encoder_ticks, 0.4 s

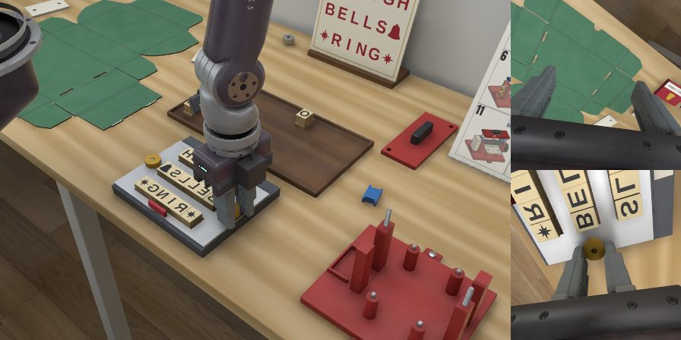R joints 45 48 44 101 0 -13 74, 238 -365 835, 0 0 -100, 87 -49 0, 24. L joints 1 19 39 84 0 38 -1, 459 198 1052, 0 0 -100, 0 100 0, 94. Torso joints 841. Base. Camera -277 -563 1396, 71 23 -66, 30 -95 -1
2559,2593,2547,3196,2049,1905,2895,24,2064,2264,2492,3007,2047,2478,2033,94,841,0,0,2048

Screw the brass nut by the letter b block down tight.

2559,2585,2564,3200,2043,1893,3352,16,2064,2264,2492,3007,2047,2477,2033,94,841,0,0,2048
